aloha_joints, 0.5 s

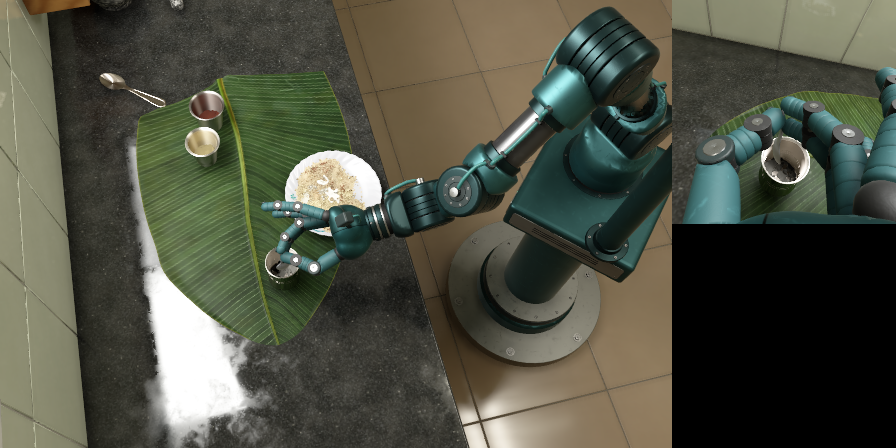R joints -66 30 110 24 -32 97, 427 630 1056, 68 69 -25, 73 -65 21, 0, tips 0 -9 143, 35 77 146, 12 5 146, -12 5 146, -35 78 145. Camera 123 1014 2195, 21 -37 -90, -85 -52 2
[-1.157, 0.518, 1.924, 0.419, -0.560, 1.684, 0.00, 0.000, -0.009, 0.143, 0.035, 0.077, 0.146, 0.012, 0.005, 0.146, -0.012, 0.005, 0.146, -0.035, 0.078, 0.145]

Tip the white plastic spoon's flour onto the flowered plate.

[-1.159, 0.610, 1.961, 0.451, -0.670, 1.763, 0.00, 0.000, 0.011, 0.133, 0.035, 0.077, 0.146, 0.012, -0.014, 0.135, -0.012, -0.012, 0.136, -0.035, 0.078, 0.145]
